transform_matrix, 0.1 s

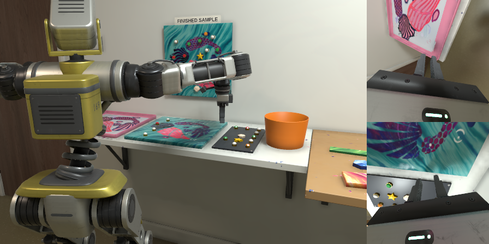R 460 -453 60, 0 0 -100, 100 1 0, 30. L 444 282 131, 54 -20 -82, -77 28 -57, 14. Base. Camera -869 -394 416, 96 8 -27, 8 -100 -2
right matrix: -0.011 1.000 0.003 0.460 1.000 0.011 0.003 -0.453 0.003 0.003 -1.000 0.060; gripper: 0.030
left matrix: -0.340 -0.771 0.539 0.444 -0.941 0.277 -0.197 0.282 0.003 -0.574 -0.819 0.131; gripper: 0.014
base: 0.000 0.000 0.000

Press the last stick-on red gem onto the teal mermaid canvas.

right matrix: -0.011 1.000 0.003 0.466 1.000 0.011 -0.001 -0.510 -0.001 0.003 -1.000 0.059
left matrix: -0.340 -0.771 0.539 0.445 -0.941 0.277 -0.197 0.282 0.002 -0.574 -0.819 0.131
